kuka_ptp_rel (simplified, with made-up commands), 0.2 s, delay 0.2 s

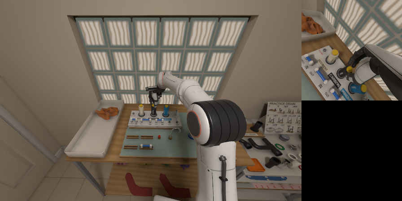R joints -20 24 81 -3 49 -28, 704 279 172, -6 -2 -100, 86 50 -6, 33, tips 21 39 176, 34 93 178, 9 94 178, -14 58 87, -31 57 80. Torso joints 494. Base. Camera 28 174 697, 80 16 -58, 19 -98 0

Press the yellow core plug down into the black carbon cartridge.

PTP_REL {A1 -0.07, A2 2.06, A3 -2.09, A4 1.41, A5 -3.10, A6 0.36}
SET_ring({ring_x 0.1, ring_y -0.1, ring_z 2.2})
SET_little({little_x -0.5, little_y -0.1, little_z 2.7})
